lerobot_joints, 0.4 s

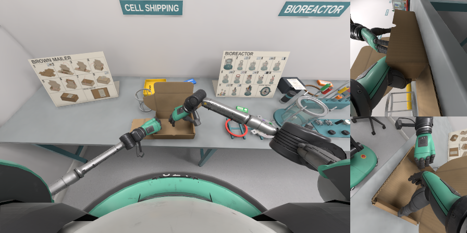R joints 44 29 -67 89 -119 64 137, 424 -41 69, 11 -24 -96, -1 97 -25, 96, tips 13 -11 123, 21 100 126, 3 99 125, -12 100 122, -27 96 106. L joints 4 38 -44 92 -4 2 -20, 453 111 29, 80 -1 -60, -16 96 -23, 0, tips 8 -38 124, 17 -48 124, 7 -45 62, -10 -43 56, -22 -41 51. Torso joints 373. Base. Head 0 54. Camera 78 1 640, 57 0 -82, 0 -100 0
{"right_j1.pos": 44.0, "right_j2.pos": 29.2, "right_j3.pos": -67.1, "right_j4.pos": 88.9, "right_j5.pos": -119.0, "right_j6.pos": 64.5, "right_j7.pos": 136.8, "right_grip.pos": 100, "right_thumb_x.pos": 13.3, "right_thumb_y.pos": -11.1, "right_thumb_z.pos": 123.1, "right_index_x.pos": 21.1, "right_index_y.pos": 99.5, "right_index_z.pos": 125.6, "right_middle_x.pos": 3.5, "right_middle_y.pos": 99.5, "right_middle_z.pos": 125.3, "right_ring_x.pos": -12.4, "right_ring_y.pos": 100.0, "right_ring_z.pos": 121.8, "right_little_x.pos": -26.6, "right_little_y.pos": 96.0, "right_little_z.pos": 106.4, "left_j1.pos": 3.6, "left_j2.pos": 38.2, "left_j3.pos": -43.7, "left_j4.pos": 92.3, "left_j5.pos": -4.4, "left_j6.pos": 1.7, "left_j7.pos": -19.6, "left_grip.pos": 0, "left_thumb_x.pos": 7.8, "left_thumb_y.pos": -38.4, "left_thumb_z.pos": 123.5, "left_index_x.pos": 17.4, "left_index_y.pos": -47.5, "left_index_z.pos": 124.4, "left_middle_x.pos": 6.6, "left_middle_y.pos": -45.2, "left_middle_z.pos": 61.9, "left_ring_x.pos": -9.9, "left_ring_y.pos": -43.3, "left_ring_z.pos": 56.1, "left_little_x.pos": -21.5, "left_little_y.pos": -41.5, "left_little_z.pos": 51.4, "t1.pos": 372.7, "forward.pos": 0.0, "left.pos": 0.0, "turn_left.pos": 0.0, "pan.pos": 0.0, "tilt.pos": 54.3}

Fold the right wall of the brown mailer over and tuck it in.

{"right_j1.pos": 42.4, "right_j2.pos": 29.6, "right_j3.pos": -66.6, "right_j4.pos": 86.0, "right_j5.pos": -116.3, "right_j6.pos": 61.6, "right_j7.pos": 132.5, "right_grip.pos": 85, "right_thumb_x.pos": 20.5, "right_thumb_y.pos": 10.6, "right_thumb_z.pos": 126.0, "right_index_x.pos": 21.1, "right_index_y.pos": 99.5, "right_index_z.pos": 125.7, "right_middle_x.pos": 3.5, "right_middle_y.pos": 99.7, "right_middle_z.pos": 125.3, "right_ring_x.pos": -12.4, "right_ring_y.pos": 100.0, "right_ring_z.pos": 121.9, "right_little_x.pos": -27.4, "right_little_y.pos": 99.3, "right_little_z.pos": 104.5, "left_j1.pos": 0.4, "left_j2.pos": 34.4, "left_j3.pos": -40.2, "left_j4.pos": 88.1, "left_j5.pos": -7.6, "left_j6.pos": 7.0, "left_j7.pos": -23.1, "left_grip.pos": 0, "left_thumb_x.pos": 19.3, "left_thumb_y.pos": -72.1, "left_thumb_z.pos": 106.9, "left_index_x.pos": 23.4, "left_index_y.pos": -18.0, "left_index_z.pos": 106.2, "left_middle_x.pos": 6.5, "left_middle_y.pos": -44.7, "left_middle_z.pos": 63.1, "left_ring_x.pos": -10.1, "left_ring_y.pos": -43.5, "left_ring_z.pos": 55.8, "left_little_x.pos": -21.5, "left_little_y.pos": -41.2, "left_little_z.pos": 51.7, "t1.pos": 371.4, "forward.pos": 0.0, "left.pos": 0.1, "turn_left.pos": 0.0, "pan.pos": 0.0, "tilt.pos": 54.3}
